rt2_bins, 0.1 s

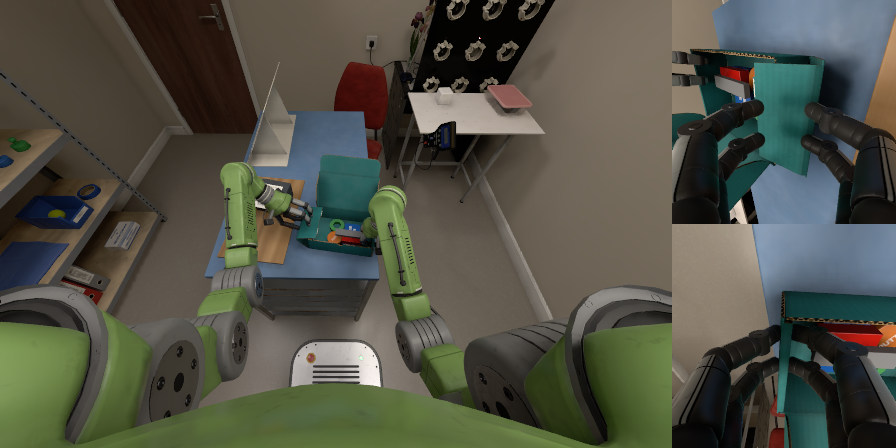R 473 -127 903, 17 -2 -98, 7 100 -1, 2, tips 18 -7 145, 18 11 146, -18 8 145, -18 -10 146. L 532 116 926, -9 -64 -77, 11 76 -64, 37, tips 18 26 143, 18 -27 146, -18 -27 145, -18 26 144. Base. Head 0 57. Camera 99 2 1579, 54 0 -84, 0 -100 0

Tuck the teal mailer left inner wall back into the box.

0 128 128 128 128 128 128 255 128 128 128 128 128 128 128 128 128 128 128 128 128 128 128 128 128 128 165 128 130 128 128 126 129 128 127 129 128 130 128 128 128 128 128 128
